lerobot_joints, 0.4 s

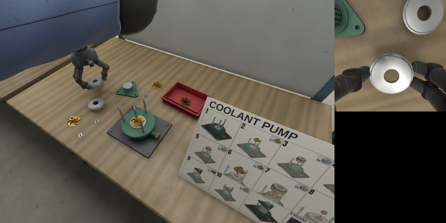R joints 7 89 -17 98 -79 -3 11, 531 -778 67, 1 0 -100, 7 100 0, 64, tips 0 -43 172, 15 43 175, -15 43 175. Torso joints 743. Base. Camera -189 -650 590, 50 -40 -77, -65 -76 -2
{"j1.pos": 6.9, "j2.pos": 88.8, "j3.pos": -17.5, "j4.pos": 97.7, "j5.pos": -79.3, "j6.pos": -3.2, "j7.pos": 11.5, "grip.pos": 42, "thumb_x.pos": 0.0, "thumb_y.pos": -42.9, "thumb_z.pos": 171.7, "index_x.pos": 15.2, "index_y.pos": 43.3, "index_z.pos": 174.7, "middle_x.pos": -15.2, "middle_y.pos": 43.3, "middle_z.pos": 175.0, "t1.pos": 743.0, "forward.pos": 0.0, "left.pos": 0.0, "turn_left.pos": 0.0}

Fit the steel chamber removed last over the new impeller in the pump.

{"j1.pos": 11.0, "j2.pos": 101.0, "j3.pos": -29.4, "j4.pos": 104.2, "j5.pos": -69.4, "j6.pos": 5.4, "j7.pos": 15.2, "grip.pos": 32, "thumb_x.pos": 0.0, "thumb_y.pos": -24.5, "thumb_z.pos": 166.4, "index_x.pos": 15.2, "index_y.pos": 28.4, "index_z.pos": 171.7, "middle_x.pos": -15.2, "middle_y.pos": 28.4, "middle_z.pos": 172.5, "t1.pos": 744.5, "forward.pos": 0.1, "left.pos": -0.1, "turn_left.pos": 0.0}
